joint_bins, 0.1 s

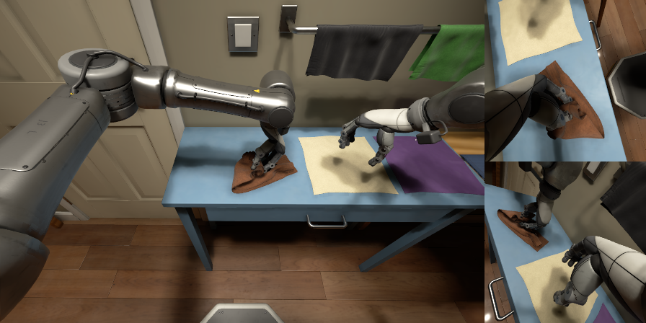R joints 35 88 -27 119 -91 57 -172, 504 -304 952, 1 0 -100, 84 54 0, 64, tips 12 11 134, 25 91 135, 6 92 136, -11 91 131. L joints 90 25 -83 99 91 -83 24, 532 -43 863, -24 59 -77, -30 71 64, 0, tips 18 -46 133, 32 -61 135, 6 -63 136, -11 -56 132. Torso joints 633. Base. Head 0 48. Camera 134 -3 1330, 67 0 -75, 0 -100 0

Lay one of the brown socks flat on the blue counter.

128 128 128 128 128 128 128 158 128 128 128 128 128 128 128 128 128 128 128 128 128 127 128 129 128 128 128 0 127 132 132 128 126 130 128 127 129 128 128 128 128 128 128 128 128 128
